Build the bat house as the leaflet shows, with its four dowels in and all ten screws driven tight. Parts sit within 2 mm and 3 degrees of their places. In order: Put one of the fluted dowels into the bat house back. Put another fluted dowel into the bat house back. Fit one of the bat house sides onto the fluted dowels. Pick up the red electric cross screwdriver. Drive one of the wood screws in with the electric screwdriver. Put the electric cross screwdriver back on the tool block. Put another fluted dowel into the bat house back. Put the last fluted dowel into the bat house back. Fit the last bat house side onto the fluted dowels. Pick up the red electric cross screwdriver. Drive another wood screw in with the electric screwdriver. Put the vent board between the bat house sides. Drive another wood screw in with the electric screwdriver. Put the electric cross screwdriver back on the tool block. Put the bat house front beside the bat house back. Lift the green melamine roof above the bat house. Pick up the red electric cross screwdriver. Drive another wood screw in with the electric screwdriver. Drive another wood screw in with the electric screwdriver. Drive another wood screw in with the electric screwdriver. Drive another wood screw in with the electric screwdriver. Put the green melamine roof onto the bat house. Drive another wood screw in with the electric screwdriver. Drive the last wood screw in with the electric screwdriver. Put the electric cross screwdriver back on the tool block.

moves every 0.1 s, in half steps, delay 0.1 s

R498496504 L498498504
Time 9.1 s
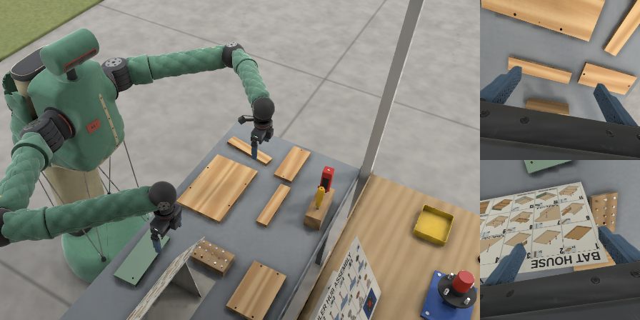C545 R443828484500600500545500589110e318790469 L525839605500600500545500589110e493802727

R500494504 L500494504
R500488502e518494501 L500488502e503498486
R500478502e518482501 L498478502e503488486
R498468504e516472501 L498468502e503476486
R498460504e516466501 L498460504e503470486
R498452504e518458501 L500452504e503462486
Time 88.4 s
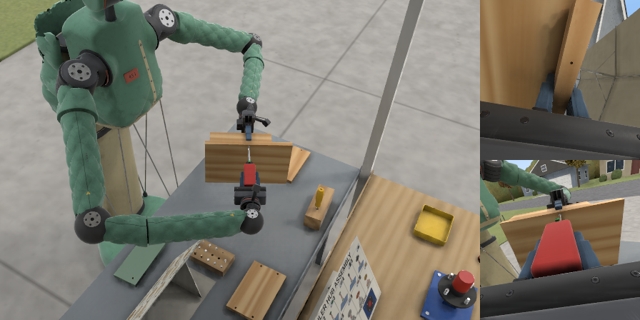C545 R512814547500501600600499500042e386797477 L511814589502500400502400500018e514815770

R498496532
hold
hold
hold
R496496532
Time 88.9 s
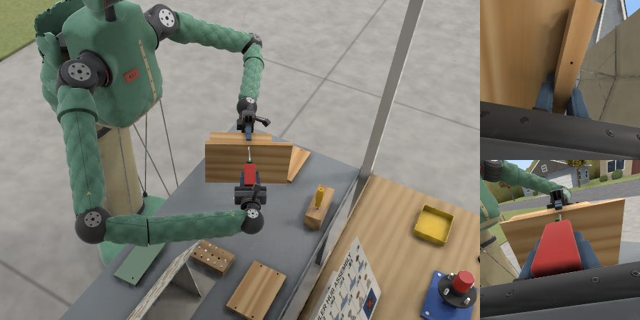C545 R512814548500500600600499500042e387797477 L511814589502500400502400500018e514815770

hold
hold
hold
hold
R496494532
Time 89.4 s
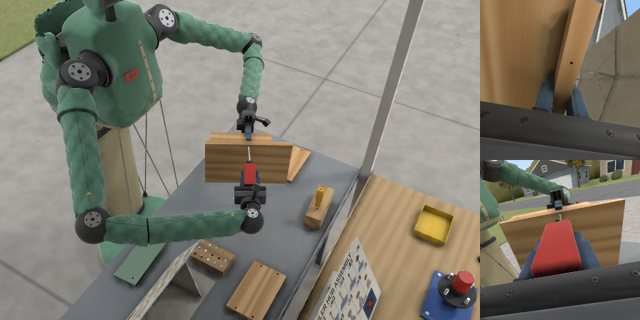C545 R512814548500500600600498500042e386797477 L511815589502500400503400500018e514815770

hold
hold
hold
R498496532
hold
R496496526
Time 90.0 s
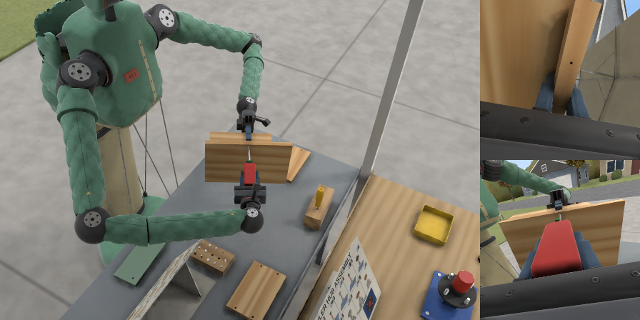C545 R512814548500501600600498500042e387797477 L511814589502500400503400500018e514815770

R497496510
R497494488502498506500
R496490458496500506500
R493482444482500503500 L497500488502500498500
R491468453458500500500e505426478 L489512489510500501500
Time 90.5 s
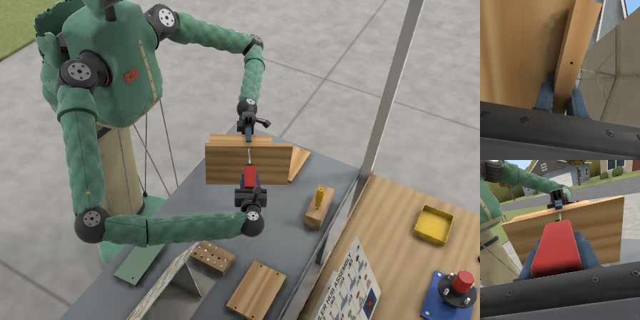C545 R512814542500503600600501500042e386796477 L512815586502500400501400500018e516815767

R491454477442500501500 L481524483518502499500
R491448487438500500500 L477534479524502499500e563424450
R490454491440500500500 L477542477530500500500e562430439
R491452487438500500500 L475546475534500500500e558434429
R491446483434502502500 L472552470536502498500e559432417
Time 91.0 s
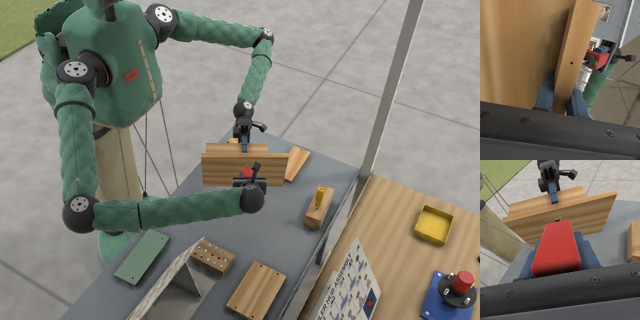C545 R510804536499551586600501500042e384774470 L507825581502522402501402478018e528801759

R491442481432502502500 L472552470536502498500e556428407
R489440481432500500500 L472554470538502500500e552428397
R489438481432500500500 L472552472538502500500e546428391
R489438481432500502500 L471552474538502498500e539432382
R491438483436500502500 L471552474538502498500e531438380
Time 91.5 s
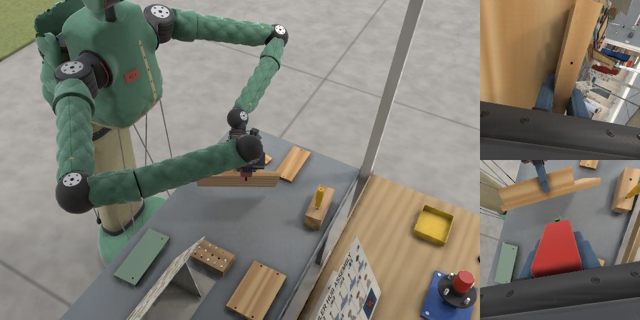C545 R508790531500591542600501498042e386749469 L500840572500554416500416446017e541783737

R491442483440500502500 L469552474540502500500e526438371
R493454488454500501500 L471552474540500500500e518442367
R494468494470500500500 L471552474540500498500e510444362
R496484498486500501500 L469550474540502498500e502448362
L467548474540502500500e494454361
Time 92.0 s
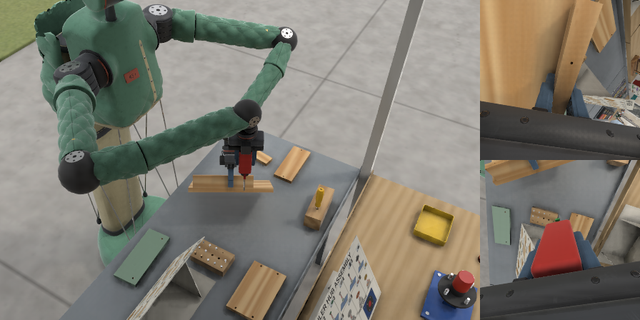C545 R507780526500600502600500498042e391731472 L494855565500580439499439420017e547769707

R498496504 L469548474540500500500e488464367
L471548476540500498500e480478369
L471548476542502498500
L469548478542502500500
L469552476540502500500
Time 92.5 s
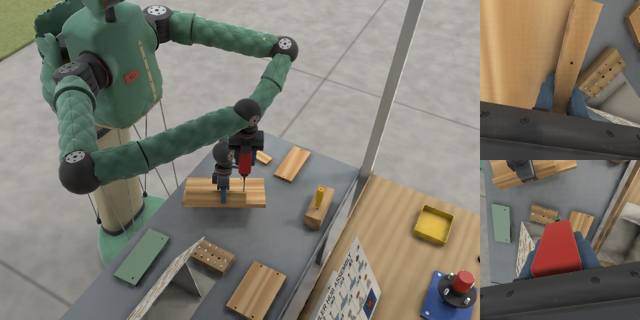C545 R506780526499600501600501498042e392731472 L487870558500596471499471404018e545762675

L471564476538500498500
L477570483532500498500
L483570489524500499500e460556426
L492556498e473546454
L496536502506500500500e480534469
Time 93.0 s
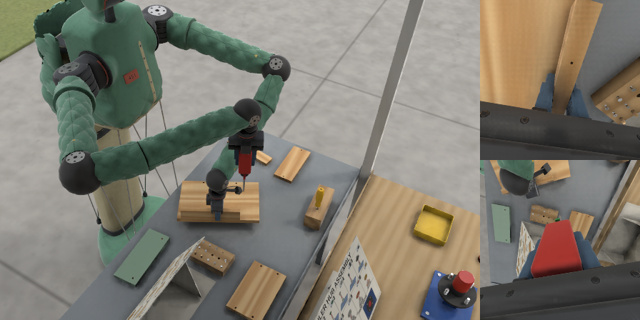C545 R506780526499600502600501498042e392730472 L481889553500600497498497400018e536768651

L500514506
hold
hold
L498492502506500500500
L500494502508500500500
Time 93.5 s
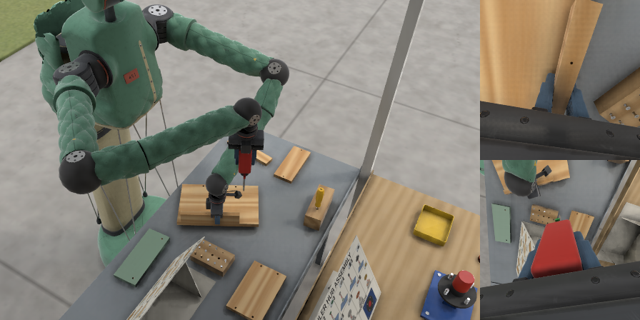C545 R506780527499600501600501498042e392730472 L481893553500600497498497400018e534772649

L500494504508500498500
hold
hold
L500492504506500500500
hold
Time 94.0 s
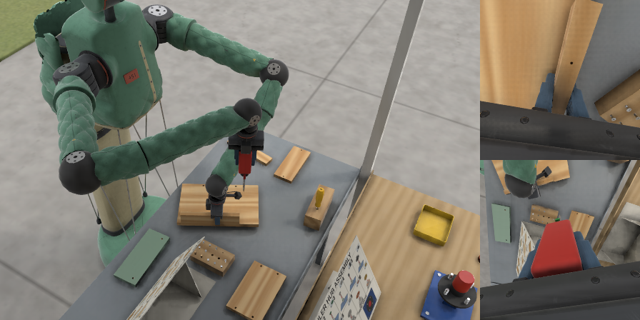C545 R506780526499600501600501498042e392730472 L481893553500600499498499400018e534772648

L498492504
R500496506
hold
hold
hold
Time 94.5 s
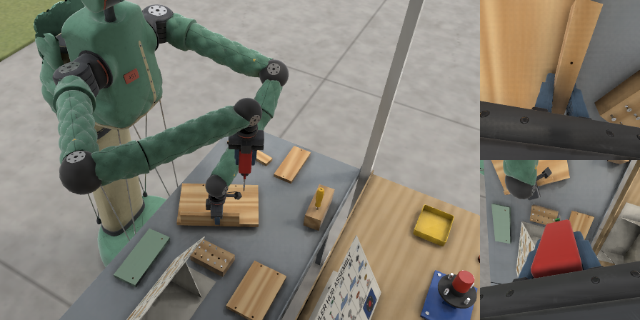C545 R507780527499600501600501498042e392730473 L481893553500600500498500400018e534772647

L500494504
L500498506
L500502508
L500504508
L500504508
L500502508
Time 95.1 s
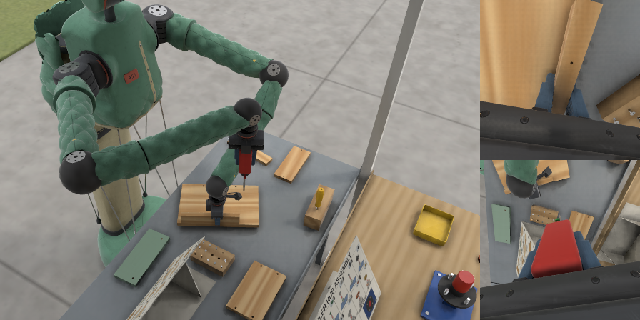C545 R507780527499600501600501498042e392730473 L481895553500600500498500400018e534773648

L499502510
L500504508
L500504508
L500504508
L500506508
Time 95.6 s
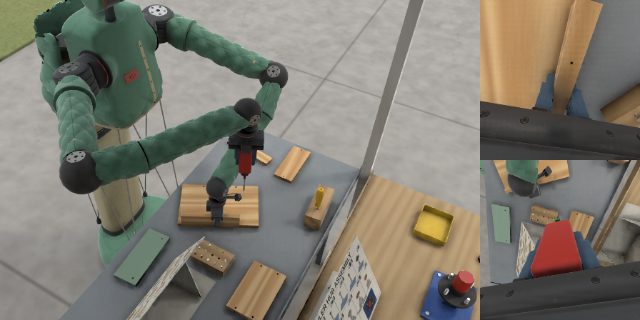C545 R507780527499600501600501498042e392730473 L481897554500600501498501400018e534775648

L500492502504500500500
hold
hold
hold
hold
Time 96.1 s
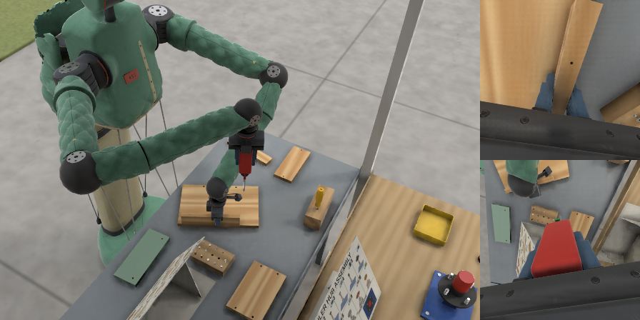C545 R507780527499600501600501498042e393730473 L482897554499600501498501400018e534775648

hold
L498496504498500500527
hold
hold
hold
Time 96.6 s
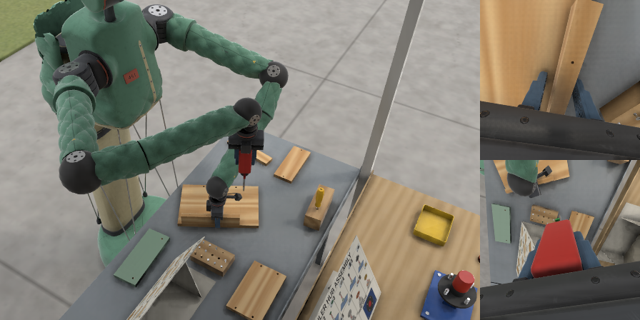C545 R506780527499600501600501498042e392730472 L481897554499600500498500400045e534775649

R500496504
R511500511500508500500 L498482504
R527504522500518500500 L498462504
R554512541500536500500 L502436504
R581520557498552500500 L505420512e511456511
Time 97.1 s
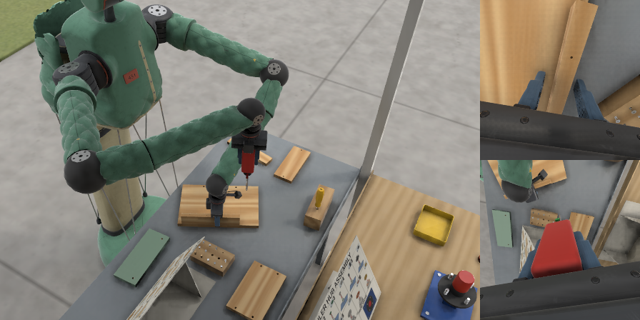C545 R510781529499600502599501489042e396730473 L481892554499600500498500400045e534773649

R600526568498564500500 L522424541e524452539
R608528574498570500500 L540444574e532456566
R610530577498572498500 L558468608
R606528574498570498500e614512567 L563482620
R604528572500572498500e612512573 L567488626500498500500
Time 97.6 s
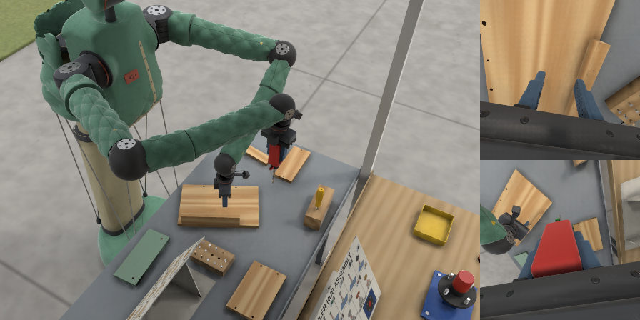C545 R537790546499600501577501436042e422731486 L490878571500600499498499400045e542760664

R606528570500572498500 L567490628
R606530570498572498500 L569490626e522478630
R606530570498572500500 L567490626e515476627
R606530570500570500500 L569488624e508480631
R608530572500572498500 L569490628502498498500e502482638
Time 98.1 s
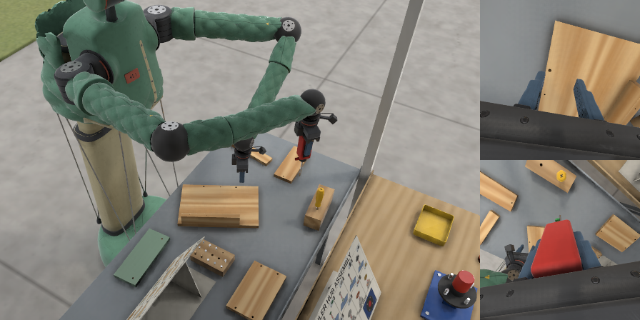C545 R564799565499600501523501403042e448733505 L508876604500600499499499400045e548753698

R606532570498572498500 L567492626e494484634
R604536568498570498500 L567488624e486482631
R585562555498560498500 L565488624500498500500e478482631
R568592542498548498500 L567488624e470488628
R539612522500530498500 L567486622e465488626
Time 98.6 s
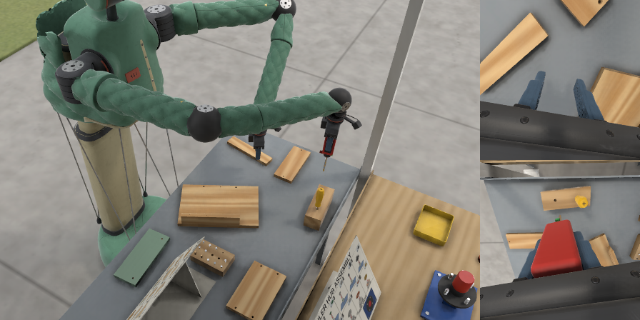C545 R590813582499600500465500406042e470740533 L526874637500600499500499400045e545747735

R512622507500512498500 L561490616
R496612494 L556490603e458514610
R492594496 L545492587e456538602
R494562498 L530494562e466542572
R496536500 L520496539e482532539
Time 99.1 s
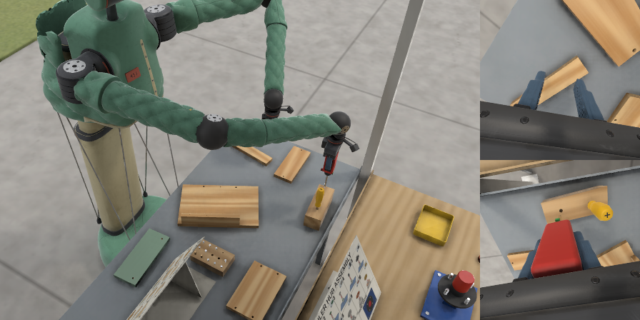C545 R594841584500600500457500410042e475757542 L541872663500600499500499400045e533748769

R498514498 L509496517
hold
L498496498
R494494498
hold
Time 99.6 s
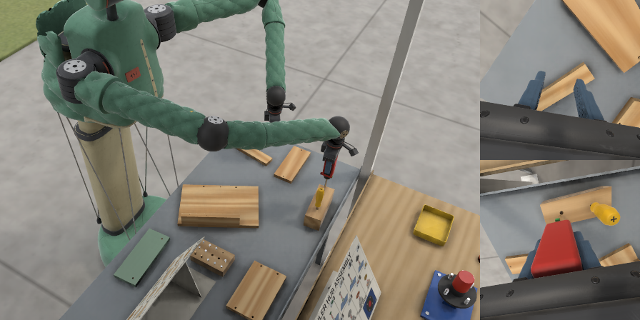C545 R594845584500600500457500410042e476760543 L543872667500600499501499400045e529752775

hold
hold
L496498500
L496498498
hold
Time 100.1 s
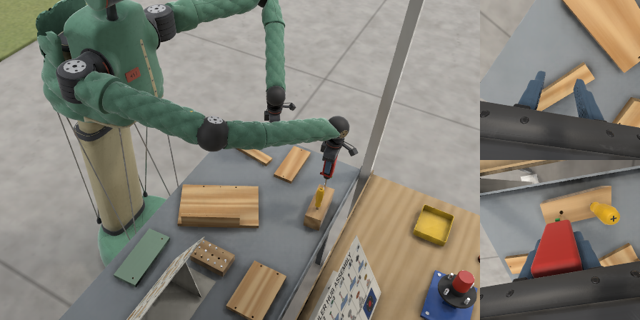C545 R594845584500600500457500410042e475760543 L543872667500600499501499400045e529752775

hold
hold
hold
R496500496
R496508494
R496512494
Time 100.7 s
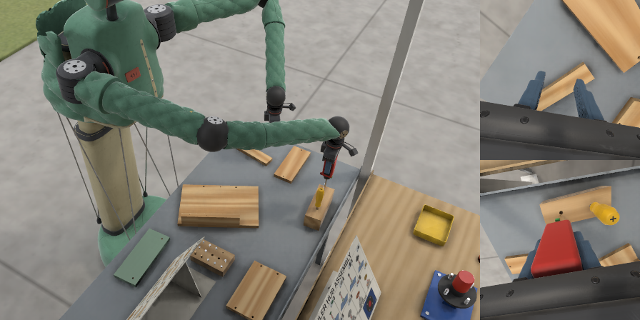C545 R594845584500600500457500410042e475760543 L543872667500600499501499400045e529752775

R496512496
R494512498
R494510498
hold
R496496500
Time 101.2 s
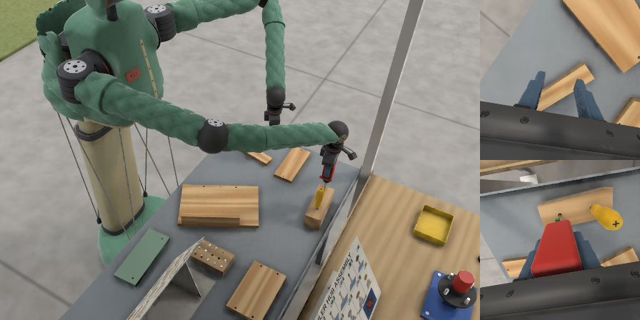C545 R594850583500600500457500410042e475763543 L543872667500600499501499400045e529752775

hold
hold
R496508498
R496524498
R496542500
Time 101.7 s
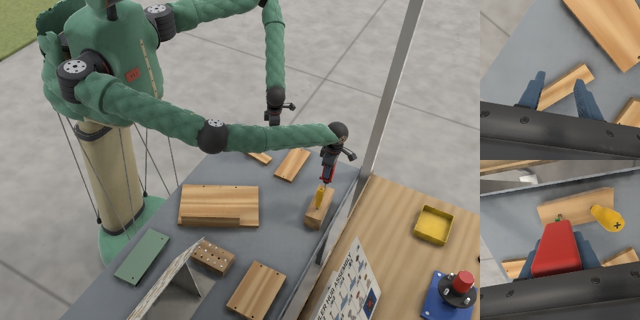C545 R594852583500600500457500410042e475764543 L543872667500600499501499400045e529752775

R496548500
R496544500
R496530500
R496516500
R494512500
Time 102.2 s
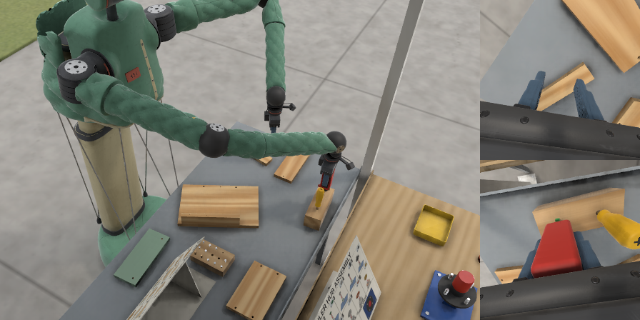C545 R594863583500600500457500410042e476771546 L543872667500600499501499400045e529752775

R496504500
hold
hold
R496496500500500500523
hold
hold
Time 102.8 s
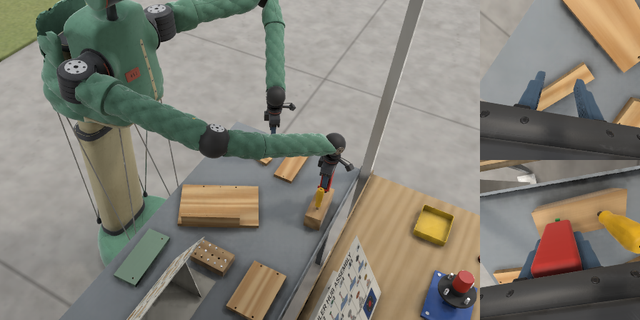C545 R594865583500600500457500410042e476772547 L543872667500600499501499400045e530752775

hold
hold
hold
R496488500
R496474500
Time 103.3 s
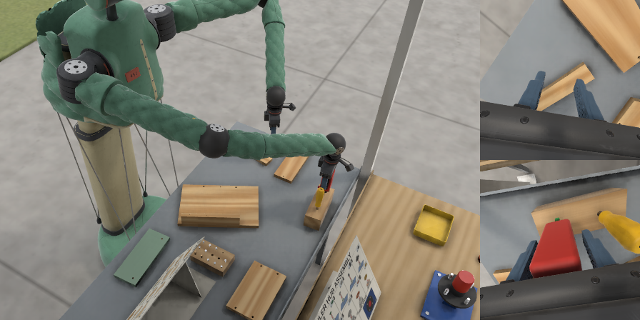C545 R594865583500600500457500410065e476772547 L543872667500600499501499400045e530752775

R496450500
R496424500
R490408499500502500500
R480408497500504500500
R452432493500512500500
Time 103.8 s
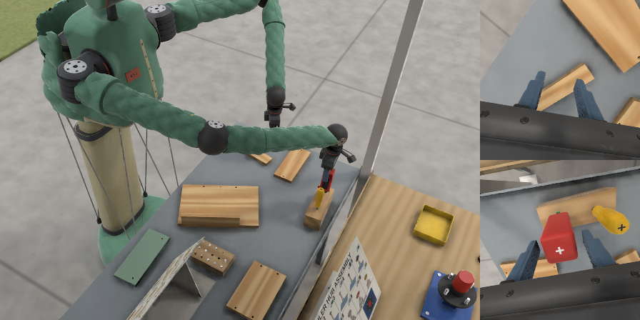C545 R594851583500600500457500410065e475764543 L543872667500600499501499400045e530752775

R412464491500524500500
R381496487500534500500
R365514484502540502500e443490415
R361520486502540502500
R358522488502540502500
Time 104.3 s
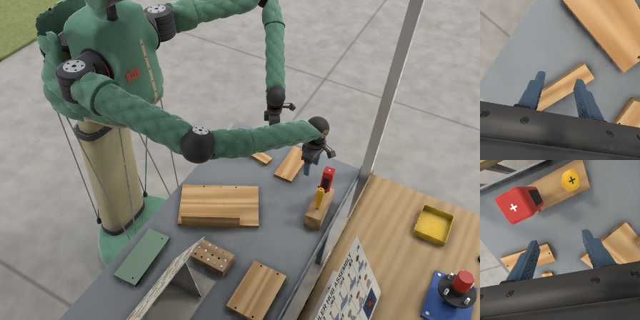C545 R572844581501600499438500422065e463754521 L543872667500600499501499400045e530752775

R358524488500540502500
R360524488500542502500
R363524486500540502500
R361524484502540502500
R363526474502540502500e429506442
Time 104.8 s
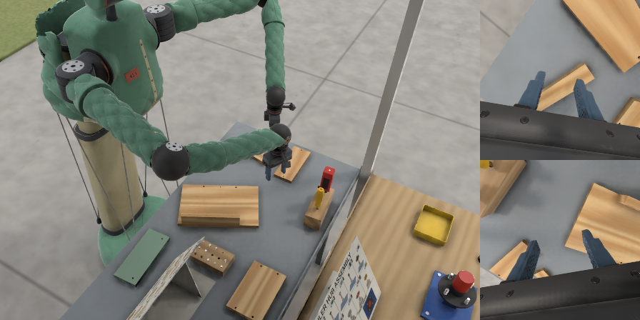C545 R536850577501600499414500449065e444752500 L543872667500600499501499400045e529752775

R368528458500542502500
R377526439500542502500
R389526419502542502500
R399524406502542500500e393516442
R404524398500540500500e391510448
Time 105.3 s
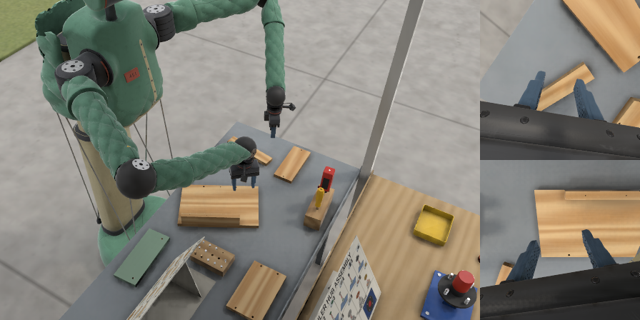C545 R505857564500600500401500483065e420753483 L543872667500600499501499400045e529752775

R406522396500540502500e389512453
R410522399500538502500e392514462
R410524399500538502500e388510465
R408524398500540500500e383512471
R408522398500540500500e383512477
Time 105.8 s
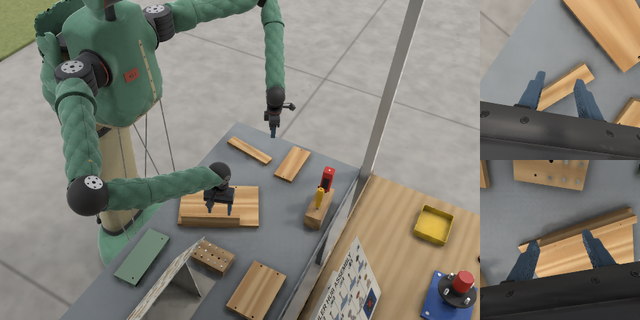C545 R482863537500600500402500519065e389755470 L543873667500600499501499400045e529752775

R410524401498538500500e389512483
R423532413498532502500e414516491
R445546441500524502500e454520497
R470550466500514500500
R487540485
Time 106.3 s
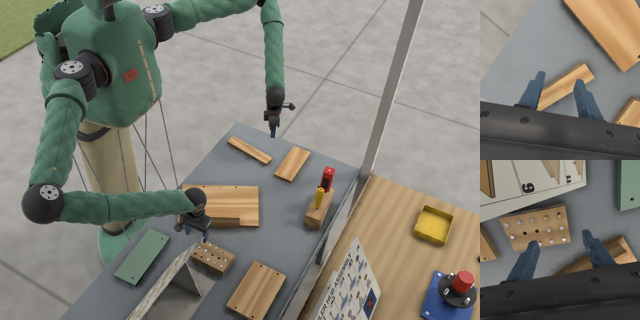C545 R462872515499600500412499547065e362758465 L542872667500600499501499400045e529752775

R496524498
R500508502 L498498502
hold
hold
hold
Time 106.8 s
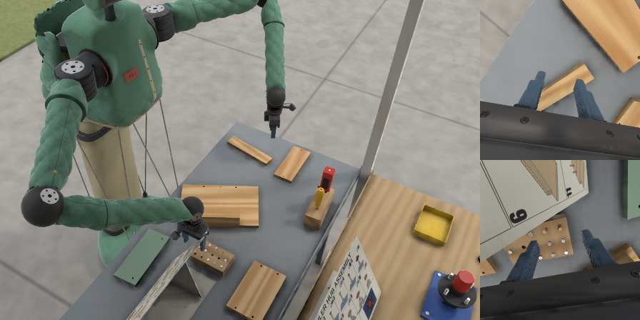C545 R460878513500600500413500550065e361760465 L543873667500600499500499400045e530752775

hold
hold
R500498498
R500498496
R498498498
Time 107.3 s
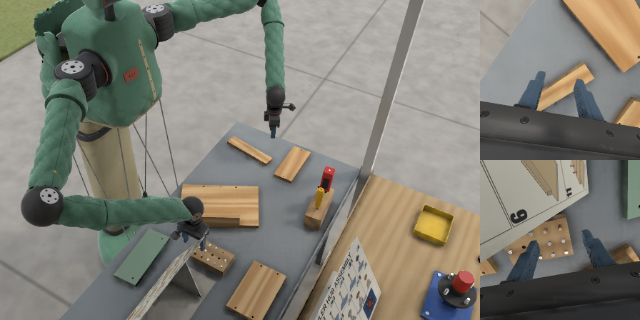C545 R461878512500600500413500550065e361760465 L543872667500600499501499400045e530752775

hold
hold
R498498500500500500460
R498498500500500500460
R498498502500500500462
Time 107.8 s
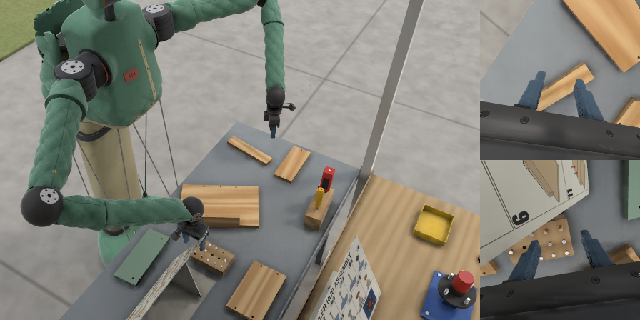C545 R461878512500600500413500550050e361760465 L542872667500600499501499400045e530752775

hold
hold
R498508502
R498524502
R498544502
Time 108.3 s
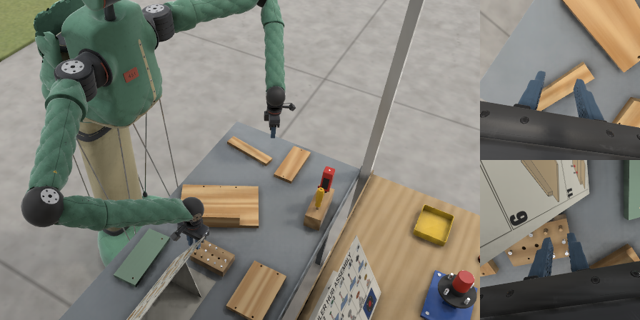C545 R461879512500600500413500550023e361761465 L542872667500600499501499400045e530752775

R498556502e536524504
R498550502
R498538502
R496518502
R496506502
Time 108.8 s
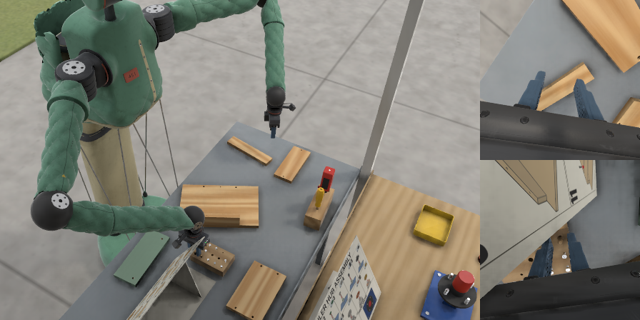C545 R460891512499600500413499550023e365766466 L543873667500600499501499400045e530752775

hold
hold
R500498500500500500477
hold
hold
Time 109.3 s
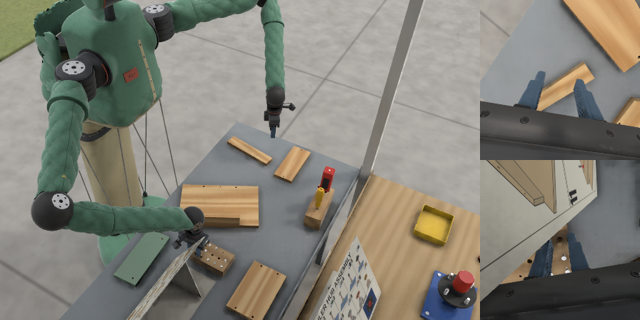C545 R460892513500600500413500550013e366766466 L542872667500600499501499400045e529752775

hold
hold
R496486502
R498468502
R503448512500498500500
R512434531500494500500e520474499
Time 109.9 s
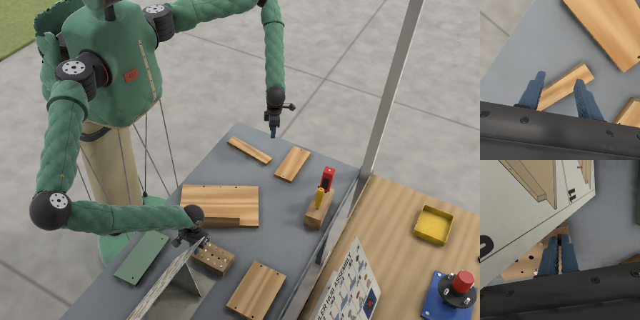C545 R461888513500600500413500550006e365765466 L543872667500600499501499400045e529752775

R528440566500486500500e554478503
R544460601500478500500e593496511
R553476623500474502500e619508519
R556478634500474500500e629508526
R556476632500474500500e630504532
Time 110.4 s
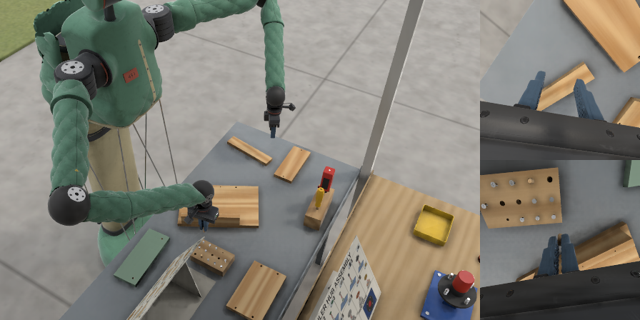C545 R472877538499600500406499533006e385762469 L543873667500600499501499400045e530752775

R555476629500472500500e628508538
R554476631500472500500e632508546
R553478627502472498500e627508554
R555476629502472498500e627510562
R553476625500474500500e624506567
